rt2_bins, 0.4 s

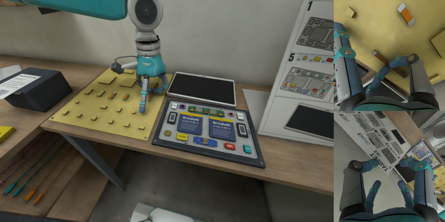R 442 -182 382, 10 -26 -96, 1 97 -26, 60, tips 0 -37 123, 36 0 123, 0 36 123, -36 0 123. L 468 137 7, 0 0 -100, 1 100 0, 3, tips 0 8 111, 94 0 110, 0 -8 111, -91 0 113. Base. Head 13 46. Camera 156 18 258, 68 16 -72, 22 -97 0

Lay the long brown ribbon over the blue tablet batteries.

0 128 128 128 128 128 128 134 128 128 128 128 128 128 128 128 128 128 128 128 126 125 137 128 128 128 255 128 128 128 127 128 129 128 128 128 128 128 128 128 128 128 128 128
